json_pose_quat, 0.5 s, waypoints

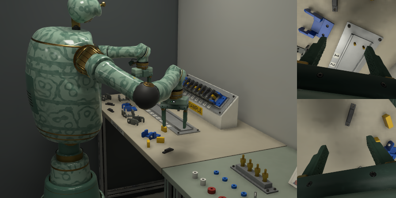R 379 -326 112, 1 0 -100, -78 63 0, 76. L 482 285 105, -1 2 -100, 99 17 -1, 76. Base. Camera -403 -1883 727, 38 88 -28, 92 -39 0
{"right": {"position": [0.379, -0.326, 0.112], "rotation": [0.005, -0.432, 0.902, 0.000], "gripper": 0.076}, "left": {"position": [0.482, 0.285, 0.105], "rotation": [0.010, -0.646, -0.763, -0.002], "gripper": 0.076}, "base": [0.000, 0.000, 0.000]}

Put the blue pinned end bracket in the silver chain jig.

{"right": {"position": [0.342, -0.161, 0.070], "rotation": [0.006, -0.237, 0.971, 0.002]}, "left": {"position": [0.444, 0.374, 0.075], "rotation": [0.008, -0.732, -0.681, 0.005]}}
